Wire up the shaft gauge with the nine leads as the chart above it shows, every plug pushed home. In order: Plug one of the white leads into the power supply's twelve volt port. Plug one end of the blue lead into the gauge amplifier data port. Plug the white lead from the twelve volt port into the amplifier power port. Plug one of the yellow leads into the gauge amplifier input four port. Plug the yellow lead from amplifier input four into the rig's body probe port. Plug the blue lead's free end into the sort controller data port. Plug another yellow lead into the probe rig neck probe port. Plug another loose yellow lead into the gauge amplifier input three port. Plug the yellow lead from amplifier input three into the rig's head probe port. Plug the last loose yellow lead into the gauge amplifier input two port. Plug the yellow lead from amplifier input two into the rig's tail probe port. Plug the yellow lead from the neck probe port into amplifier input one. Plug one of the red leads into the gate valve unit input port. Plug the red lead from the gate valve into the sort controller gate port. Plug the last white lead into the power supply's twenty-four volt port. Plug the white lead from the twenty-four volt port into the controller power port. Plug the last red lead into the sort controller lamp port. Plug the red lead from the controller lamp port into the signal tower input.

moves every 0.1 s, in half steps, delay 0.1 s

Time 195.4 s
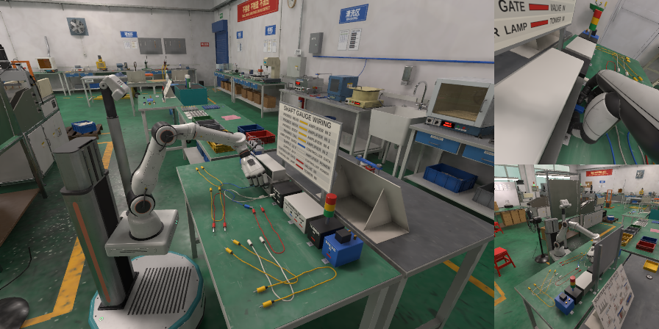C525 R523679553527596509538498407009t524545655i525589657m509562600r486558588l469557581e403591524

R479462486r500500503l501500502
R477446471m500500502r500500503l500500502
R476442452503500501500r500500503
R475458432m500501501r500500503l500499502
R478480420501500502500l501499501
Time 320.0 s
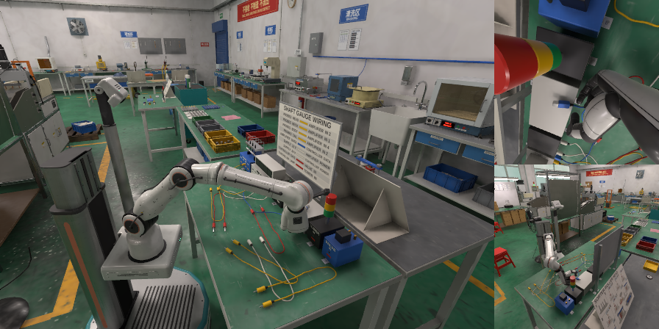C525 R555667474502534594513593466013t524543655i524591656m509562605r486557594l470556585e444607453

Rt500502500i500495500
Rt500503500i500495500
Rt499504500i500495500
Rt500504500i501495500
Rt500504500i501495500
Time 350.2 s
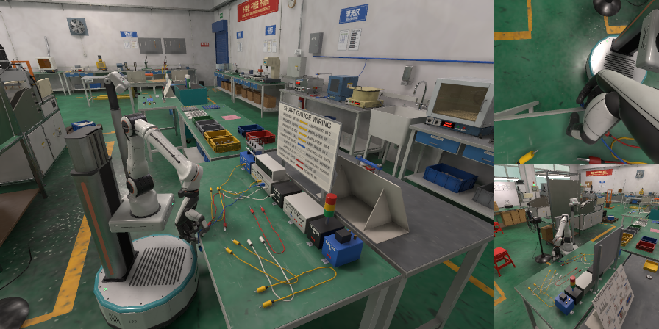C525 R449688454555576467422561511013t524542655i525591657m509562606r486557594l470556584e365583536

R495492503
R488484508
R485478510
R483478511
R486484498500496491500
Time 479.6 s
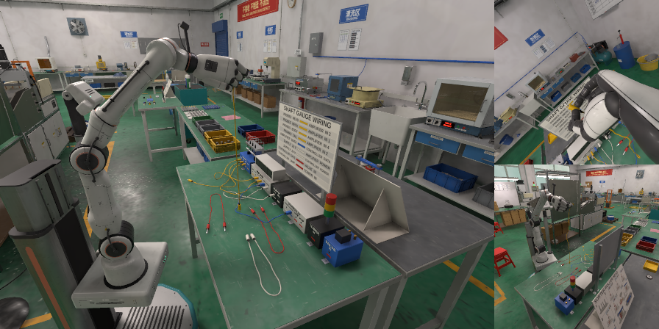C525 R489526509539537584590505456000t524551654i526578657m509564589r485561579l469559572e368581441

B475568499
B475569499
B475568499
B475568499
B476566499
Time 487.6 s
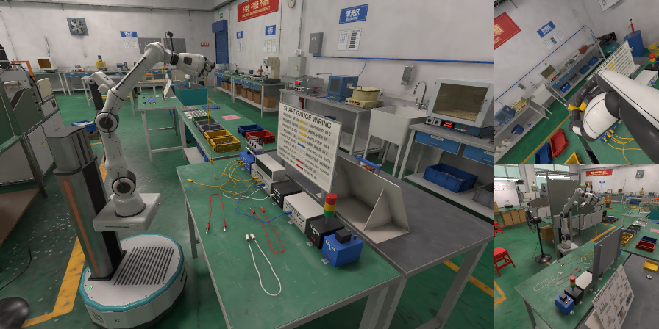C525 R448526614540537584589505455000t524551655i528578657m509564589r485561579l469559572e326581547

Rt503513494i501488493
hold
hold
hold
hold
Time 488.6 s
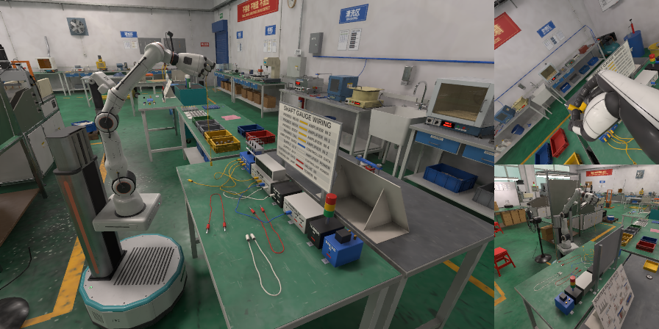C525 R448526614540537584589505455000t525551655i527578657m509564589r485561579l469559572e326581547

hold
hold
hold
hold
hold
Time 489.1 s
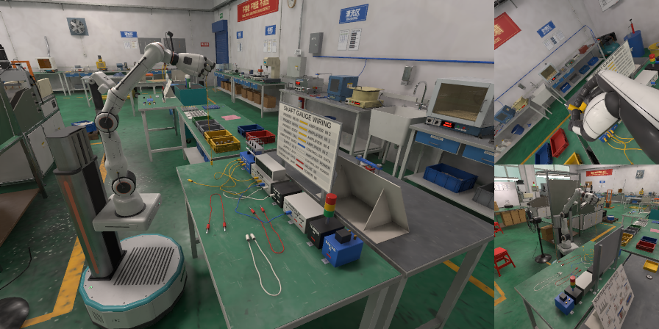C525 R448526614540537584589505455000t525551655i527578657m509564589r485561579l469559572e326581547

hold
hold
hold
hold
hold
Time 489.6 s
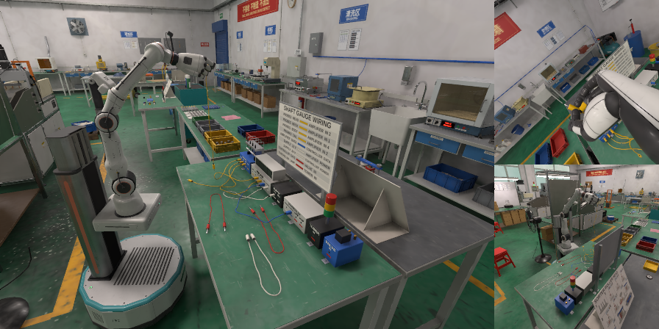C525 R448526614540537584589505455000t525551655i527578657m509564589r485561579l469559572e326581547

hold
hold
hold
hold
hold
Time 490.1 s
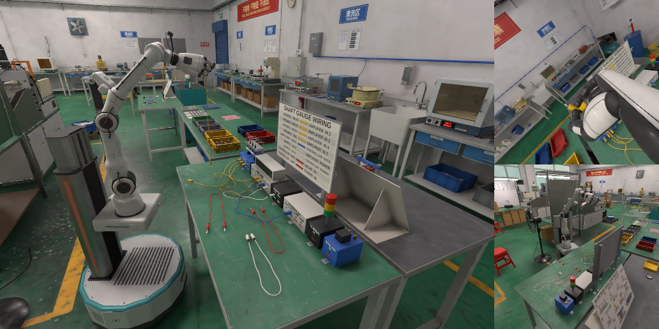C525 R448526614540537584589505455000t525551655i527578657m509564589r485561579l469559572e326581547

hold
hold
hold
hold
hold
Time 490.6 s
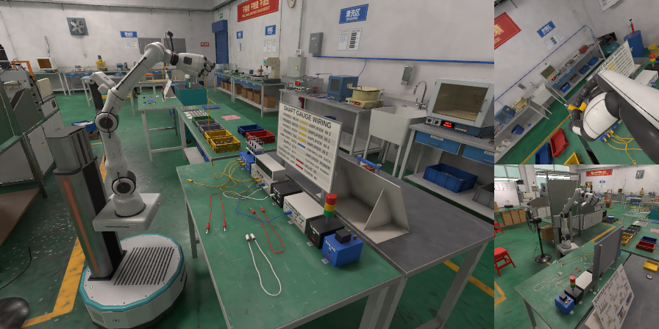C525 R448526614540537584589505455000t525551655i527578657m509564589r485561579l469559572e326581547

hold
hold
hold
hold
hold
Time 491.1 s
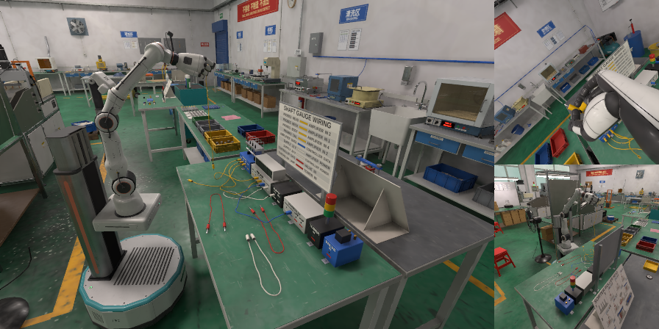C525 R448526614540537584589505455000t525551655i527578657m509564589r485561579l469559572e326581547

hold
hold
hold
hold
hold
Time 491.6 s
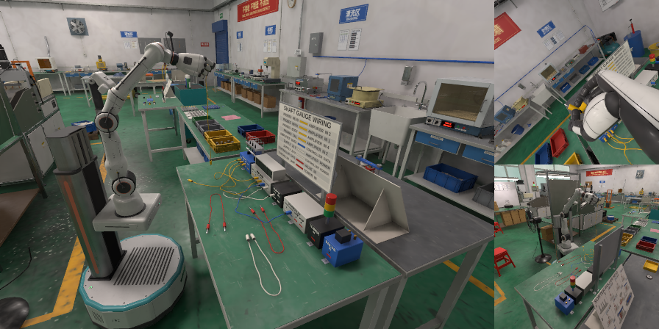C525 R448526614540537584589505455000t525551655i527578657m509564589r485561579l469559572e326581547

hold
hold
hold
hold
hold
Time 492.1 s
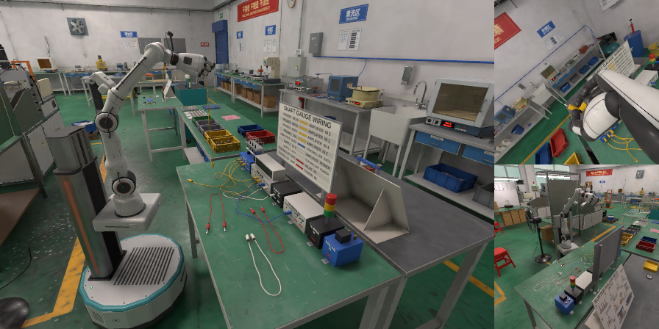C525 R448526614540537584589505455000t525551655i527578657m509564589r485561579l469559572e326581547

hold
hold
hold
hold
hold
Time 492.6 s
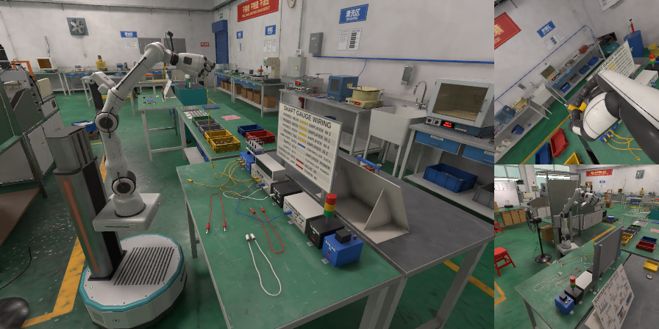C525 R448526614540537584589505455000t525551655i527578657m509564589r485561579l469559572e326581547

hold
hold
hold
hold
hold
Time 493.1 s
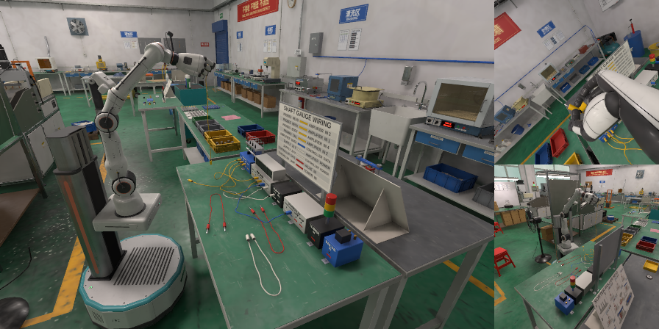C525 R448526614540537584589505455000t525551655i527578657m509564589r485561579l469559572e326581547

hold
hold
hold
hold
hold
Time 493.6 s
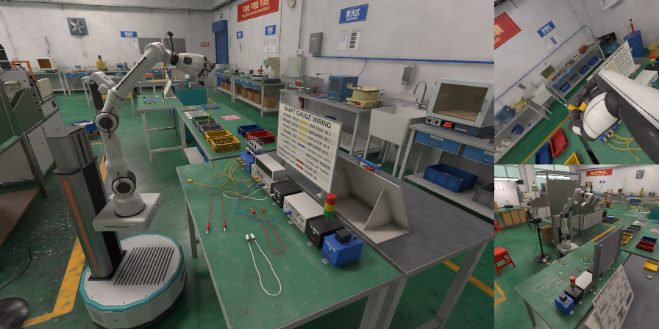C525 R448526614540537584589505455000t525551655i527578657m509564589r485561579l469559572e326581547

hold
hold
hold
hold
hold
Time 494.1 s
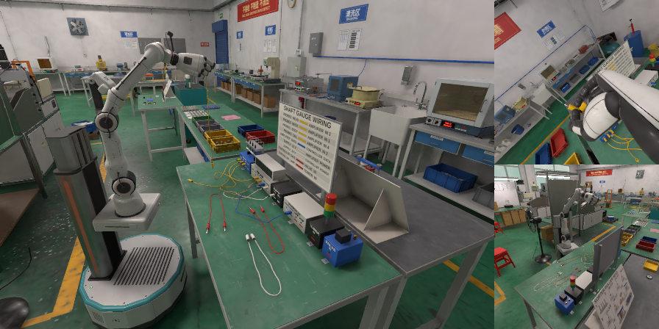C525 R448526614540537584589505455000t525551655i527578657m509564589r485561579l469559572e326581547

hold
hold
hold
hold
hold
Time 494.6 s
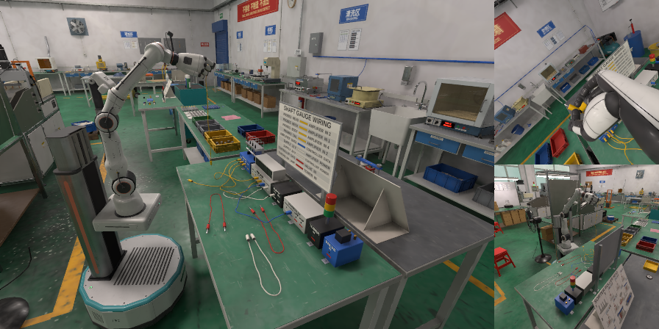C525 R448526614540537584589505455000t525551655i527578657m509564589r485561579l469559572e326581547

hold
hold
hold
hold
hold
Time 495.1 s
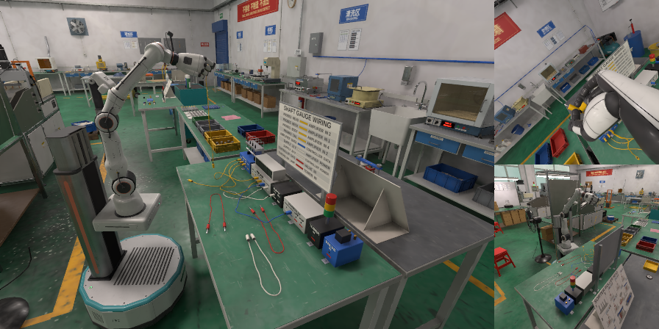C525 R448526614540537584589505455000t525551655i527578657m509564589r485561579l469559572e326581547

hold
hold
Rt503514494
hold
hold
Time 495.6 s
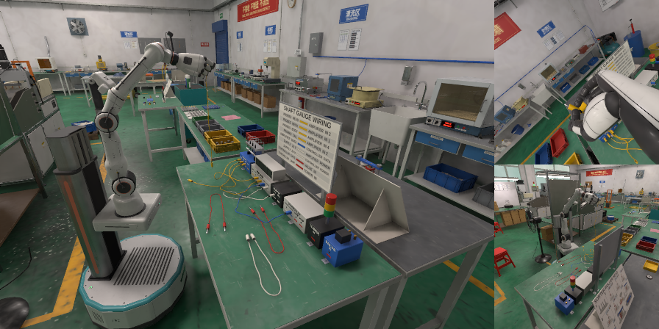C525 R448526614540537584589505455000t525551655i527578657m509564589r485561579l469559572e326581547

hold
hold
hold
hold
hold
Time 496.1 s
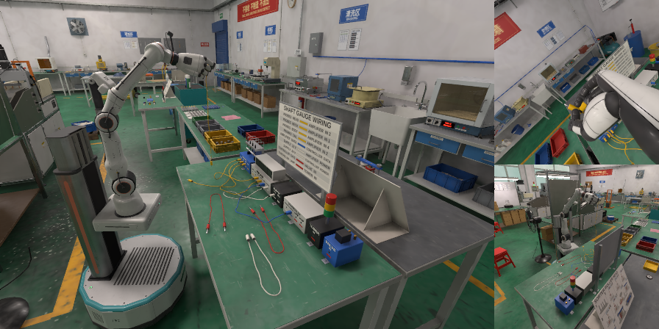C525 R448526614540537584589505455000t525552655i527578657m509564589r485561579l469559572e326581547

hold
hold
hold
hold
hold
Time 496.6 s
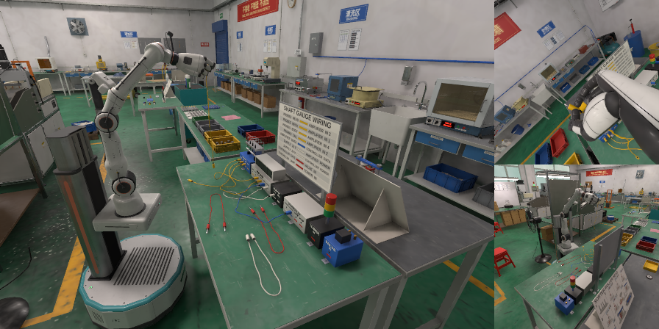C525 R448526614540537584589505455000t525552655i527578657m509564589r485561579l469559572e326581547

R481498498501498502500
R464500500500494504500
R449504501497492508500
R441516503496490511500
R437532505492488515500
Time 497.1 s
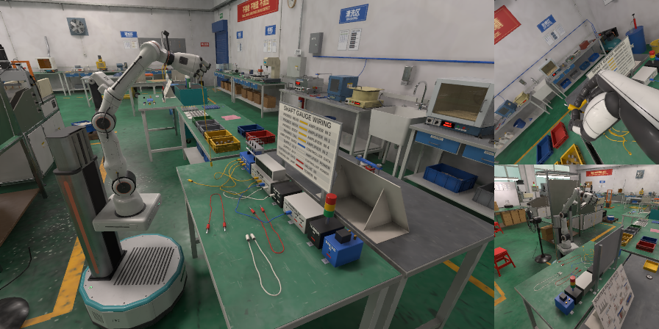C525 R439527614535539585591508459000t525552655i527578657m509564589r485561579l469559572e323582546

R440552505488484521500
R454576503484482526500
R470596497480480528500
R494604487478482522500
R512608476478484518500
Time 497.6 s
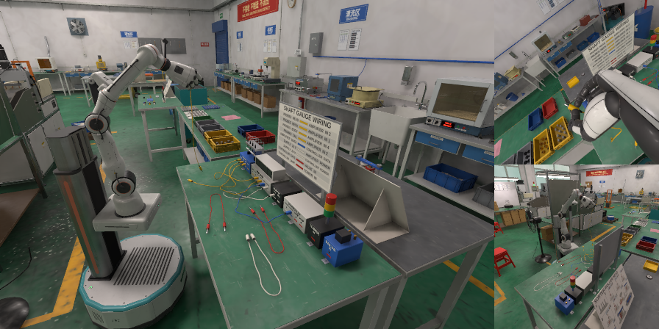C525 R426547615513554583593523471000t525552655i527578657m509564589r485561579l469559572e317582544

R524608468479486517500
R526606467481490516500
R522608473485496519500
R517608480488504524500
R518608478486520525500
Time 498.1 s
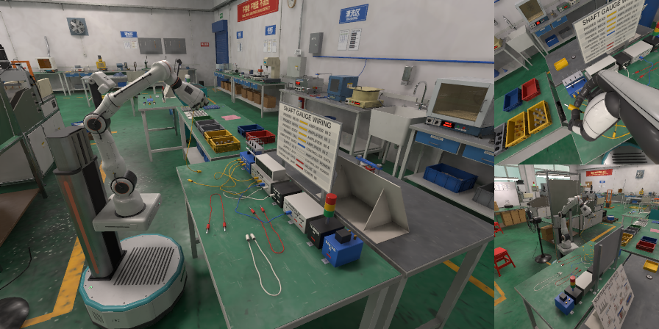C525 R430580607495567574589536473000t525552655i527578657m509564589r485561579l469559572e315582545

R523604470481536525500
R526592462479548520500
R530580458475554513500
R532566453472558503500
R533558450473556496500
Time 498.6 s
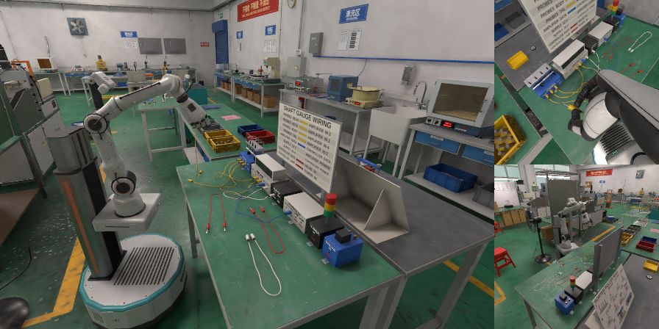C525 R439606596514580559562539432000t525552655i527578657m509564589r485561579l469559572e316582543

R526562453474548493500
R524576459474536493500
R528592466476510496500
R536600473479486499500
R549598473481474498500
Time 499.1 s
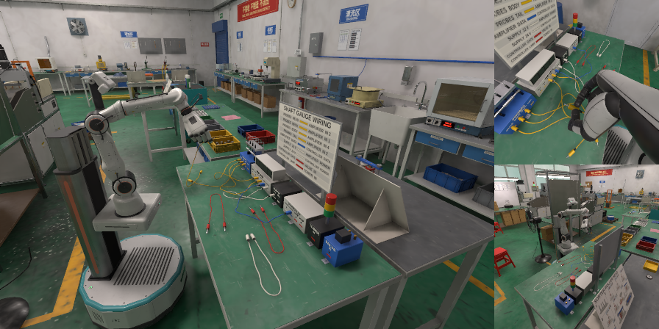C525 R447629584527589537549520415000t525552655i527578657m509564589r485561579l469559572e317582542

R559594470484468495500
R565582465486466489500
R571578462487468487500
R579574465487478488500
R580570471487490493500
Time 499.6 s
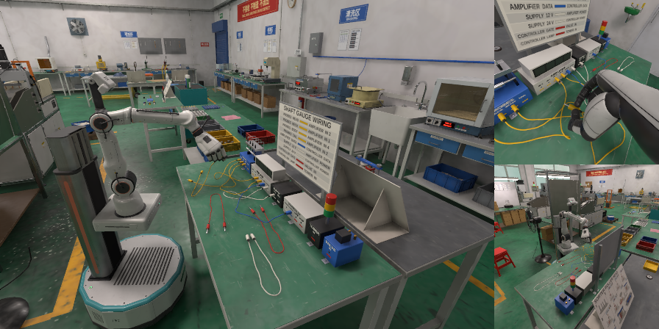C525 R463651576522592532571508430000t525552655i527578657m509564589r485561579l469559572e321582546

R570562478487496497500
R560556486488498499500
R547540492491500500500
R533526495493502499500
R519510497
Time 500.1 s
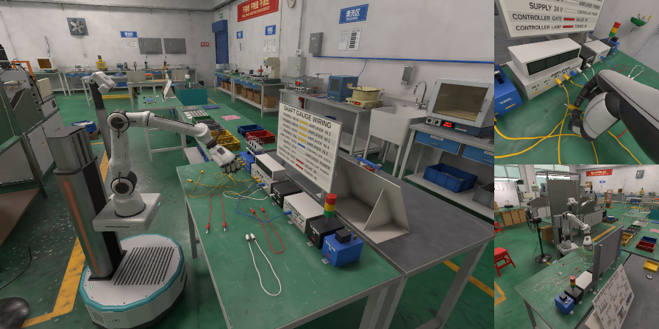C525 R480667571519595524574502432000t525552655i527578657m509564589r485561579l469559572e342582551

Rt503514493i501489494
hold
hold
hold
R508504503494508496500
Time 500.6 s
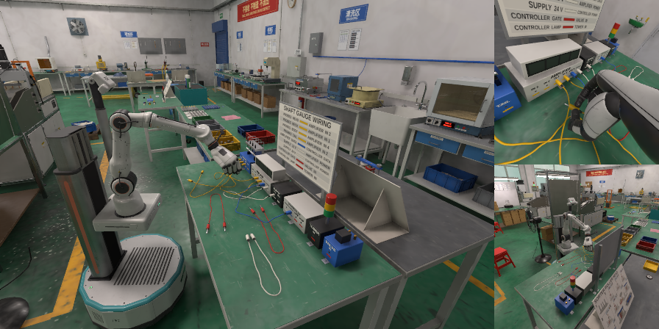C525 R481667571520595523573501432000t526552655i526578657m509564589r485561579l469559572e342583551

R520510508488518495500
R532518515484528490500
R540520518480534488500
R545522522477536489500
R545524522475536490500
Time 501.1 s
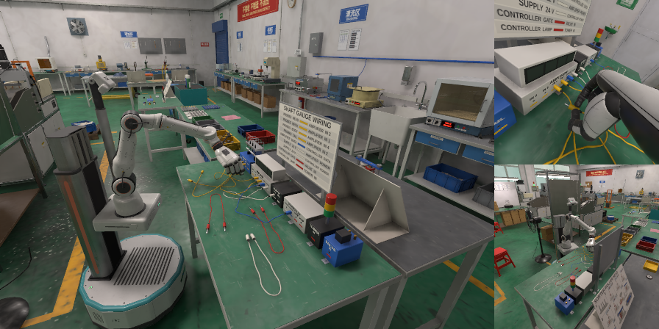C525 R490672573531595502554484417000t526552655i526578657m509564589r485561579l469559572e357587560

R539524521478532491500
R534520519483526493500
R527516513489514496500
R521514510
R511508504
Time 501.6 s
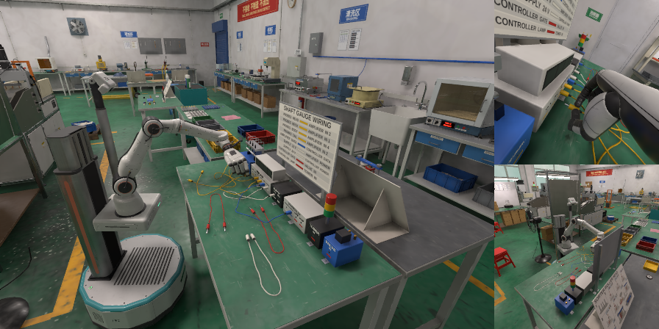C525 R499678577533593483537470412000t526552655i526578657m509564589r485561579l469559572e373597571

R504500498502500499500
hold
hold
R497498499
R500498500
R508496503498498501500
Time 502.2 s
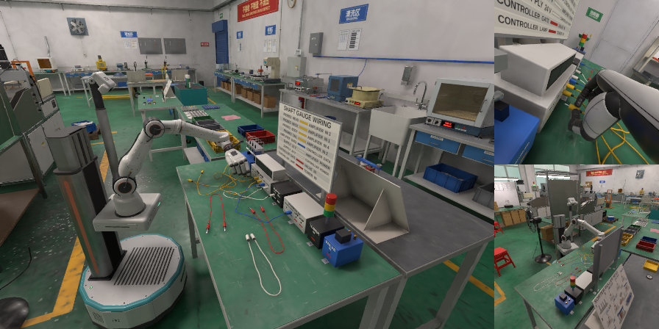C525 R500678577534593483536471412000t526552655i526578657m509564589r485561579l469559572e373597571

R517496503498496501500
R517496503
R513498503
R509498504
R508498503
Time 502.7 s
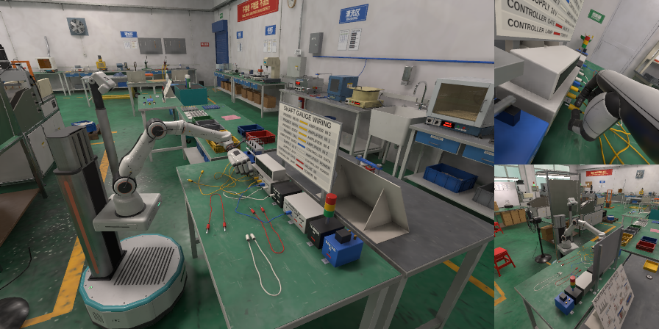C525 R504678579533593483538470412000t526552655i526578657m509564589r485561579l469559572e377599572

R505496502
R505498502
hold
hold
Rt501513493
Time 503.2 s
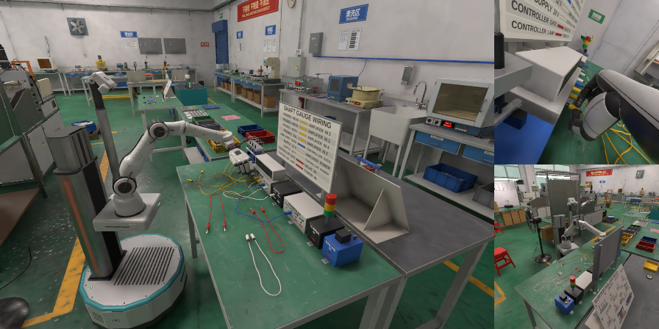C525 R506678579533593483538470412000t526552655i526578657m509564589r485561579l469559572e378600573

hold
R500498500t502515492i503487493
R505498502t502516491i503486492
R509498504
Ri502485492
R504498503
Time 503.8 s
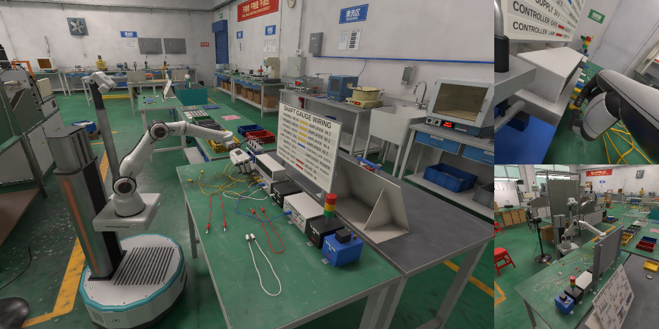C525 R507678579533593483538471412000t525552655i526578657m509564589r485561579l469559572e379601573

hold
R502498504
R504498504
R507498505
R508498507
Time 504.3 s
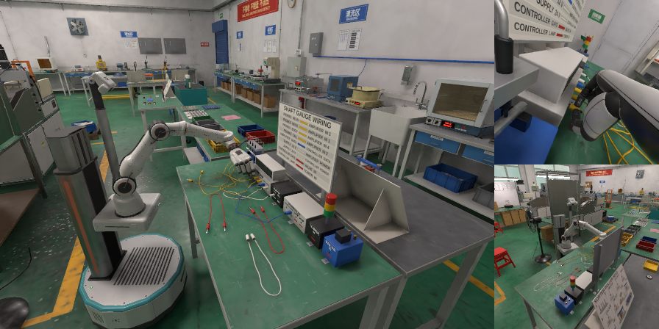C525 R507678580533593483538471412000t525552655i526578657m509564589r485561579l469559572e379602573

R509498509
R512498510
R512498510
R513498509t503515493i503484491
R513498509
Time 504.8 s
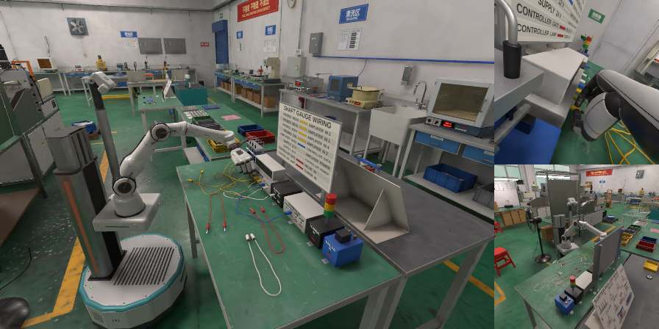C525 R509678580533593483537471412000t523552654i526579657m509564589r485561579l469559572e380603574

hold
hold
hold
hold
R506500508
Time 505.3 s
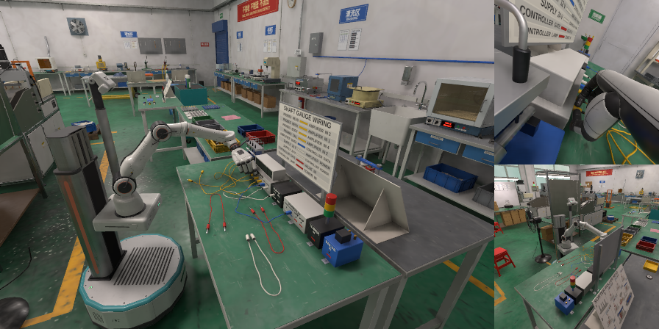C525 R510678581533593483538471412000t522553654i526579657m509564589r485561579l469559572e381603574

hold
R506498508t504513494i503485492
Ri503486492
R499498503t504512494
R493498499t503509495i502489494
Rt501503498i501496498
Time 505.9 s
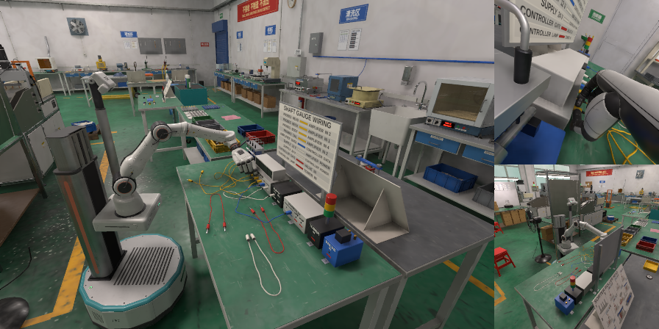C525 R510678581534593483538471412000t523553654i526579657m509564589r485561579l469559572e380603574

R496500500t499500500i499500500
Rt499499500i500501500
Rt499498500i500502500
Rt499497500
Rt500494500i499506499m500499502r500499502l500499502
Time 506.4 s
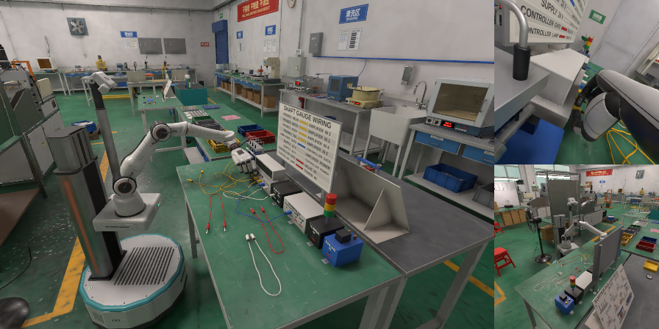C525 R509678581533593483538470412001t522551654i526582658m509564589r485561579l469559572e380603574

R497498499t501494500i499508499m500499508
Rt502496500i499508498m500497511r500497509l501497507
Ri500503499m500498511r500498506l501498505
R496494497i500499500m499500508l501498508
R486476498502500499500t501500500r500500503
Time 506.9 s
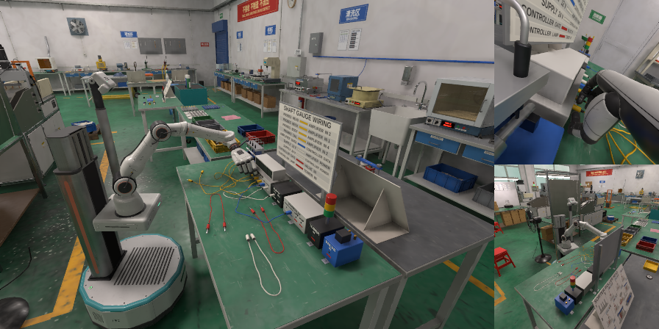C525 R509678581533593483538470412010t524545654i525590656m509561601r486558587l469556578e380603574

R471458496503496501500m500501503l501499505
R455452482505482502500m500500502r500500503l501500503
R446458469508470503500r500500503
R437466460511466504500r500500503
R428478455510464506500r500500503
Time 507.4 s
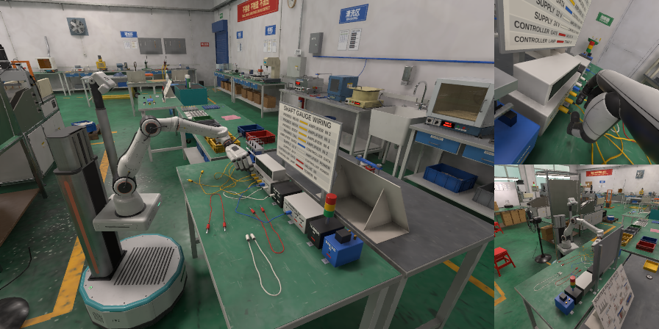C525 R499668577534594493552475418009t524545654i525589657m509562605r486558591l470555584e361589563

R424492451510462506500r500499502
R417496446511458508500
R412498441512456510500
R424496451508462507500
R443496462505470506500
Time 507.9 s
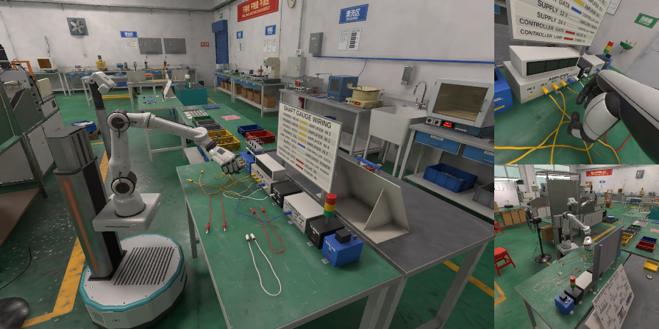C525 R477667565527595514581486443009t524545654i525589657m509562605r486557594l470555585e331581549

R453498468505476506500
R454498467506476508500
R455498469504476507500
R459498471504478507500
R458500474504478507500
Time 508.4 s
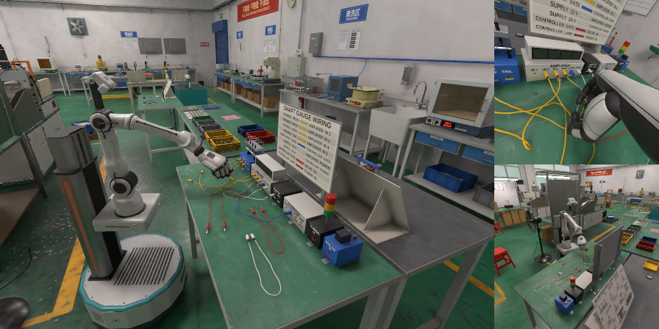C525 R464667557518596523593492463009t524545654i525589657m509562605r486557594l470555585e319582548

R457502472504478507500
R453502470504476507500
R451504469503472510500
R458508474502474508500
R473516482503482505500
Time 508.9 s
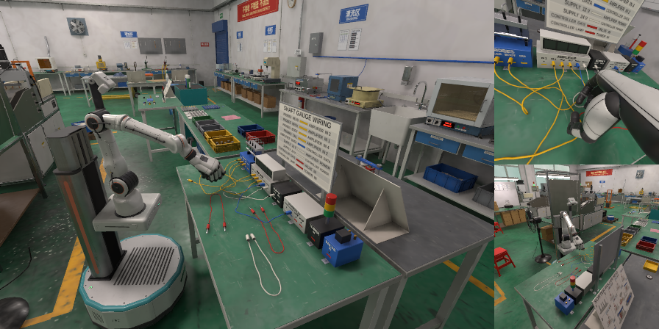C525 R451667550506596528599498485009t524545654i525589657m509562605r486557594l470555585e314583551

R484516490502490504500
hold
hold
hold
hold
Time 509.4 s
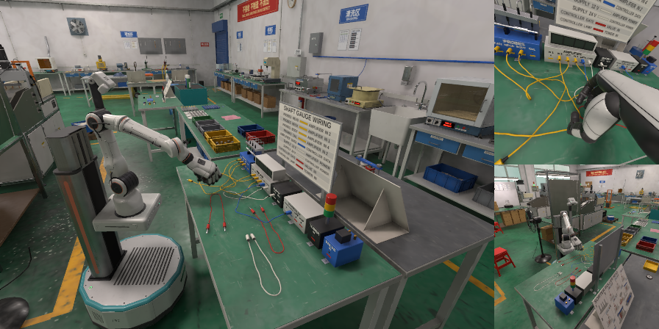C525 R448670548503596529600500491009t524545654i525589657m509562605r486557594l470555585e315582551

hold
hold
R499502498
hold
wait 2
B499504500
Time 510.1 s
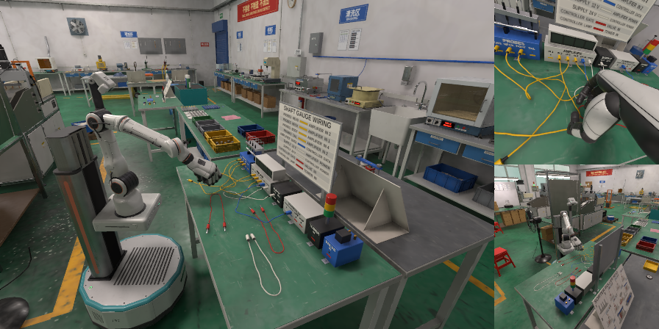C525 R448670548503596529600500491009t524545654i525589657m509562605r486557594l470555585e316582551

B495513500
R499498503 B490526500
R497498504498500501500 B485538500
B481547500
B479553500
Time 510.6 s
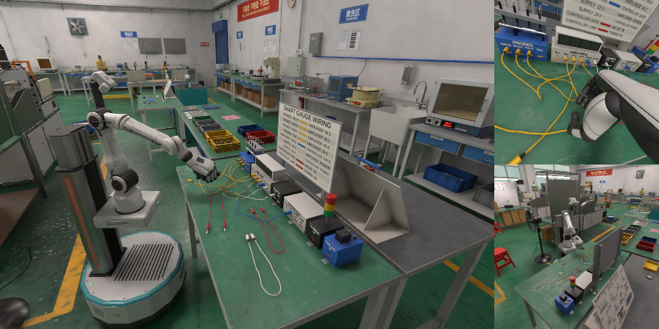C525 R442670560502596529600501491009t524545654i525589657m509562605r486557594l470555585e309582566

B478557500
B478556501
B478554500
B481548500
B485539500
